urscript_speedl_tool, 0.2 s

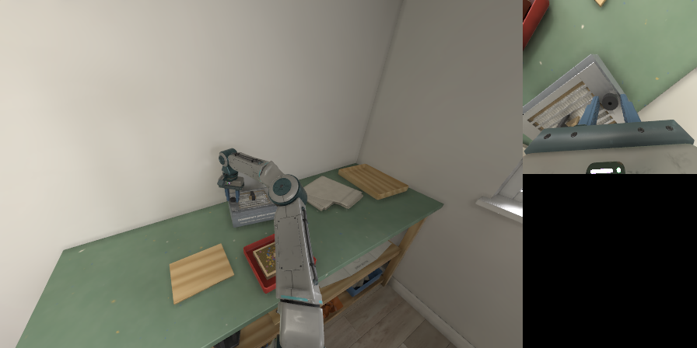R -140 557 723, 0 100 0, -97 0 23, 38. Base. Camera 1532, 0 50 87, 100 0 0

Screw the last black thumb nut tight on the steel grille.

speedl(in_tool([-0.002, -0.001, -0.001, 0.00, 0.00, -2.24]), a=5)
rq_move(167)
set_base([0.000, 0.000, 0.00])
